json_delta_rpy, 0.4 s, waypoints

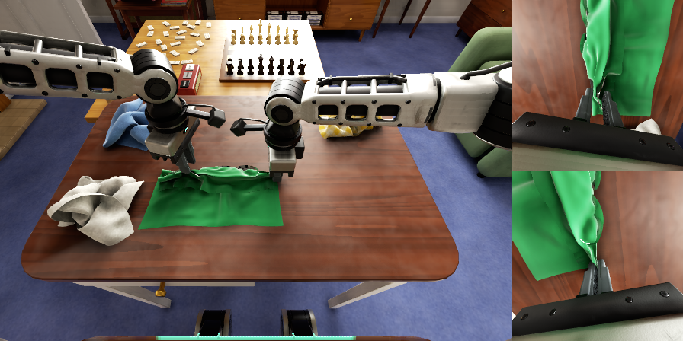R 421 -49 814, 0 0 -100, 100 0 0, 3. L 425 152 853, -1 0 -100, -97 26 1, 18. Base. Head 0 54. Camera 113 0 1262, 58 0 -81, 0 -100 0

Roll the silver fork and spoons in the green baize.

{"right": {"rotation": {"roll": 0.0, "pitch": -0.1, "yaw": 0.0}, "grip": 0.27}, "left": {"position": {"x": 0.0, "y": -0.2, "z": -0.4}}, "base": {"forward": -0.1, "left": 0.0, "turn_left": 0.0}, "head": {"pan": 0.1, "tilt": 0.1}}
